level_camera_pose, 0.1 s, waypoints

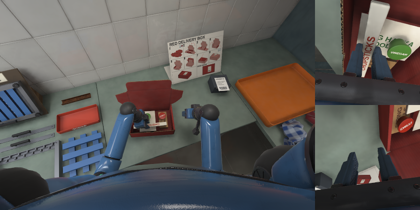R 170 728 350, -19 89 41, -98 -17 -8, 40. L -64 804 313, 33 94 3, -12 1 99, 21. Base. Head -5 61. Camera 888, 0 87 49, 100 0 0
R542682337481589541402483492040 L484701328533594503488501599021 B500500500 E500500

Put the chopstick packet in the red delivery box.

R542682337482590540402483493040 L486709329534594503492500600016 B500501500 E499500
